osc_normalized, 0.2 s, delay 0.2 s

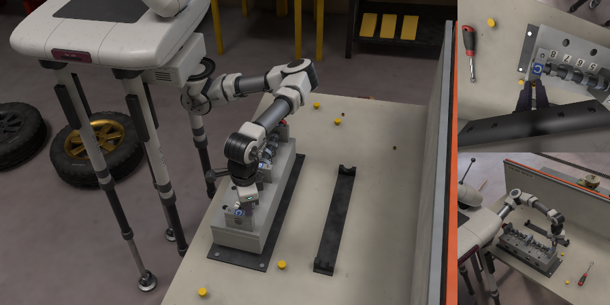R 522 -365 1021, -1 0 -100, -50 86 0, 9. Base. Camera 855 -1120 1997, -32 66 -68, 93 34 -11

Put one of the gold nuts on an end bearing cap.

[-0.001, 0.003, -0.008, 0.000, 0.000, 0.000, 1.00, 0.000, 0.000, 0.000]
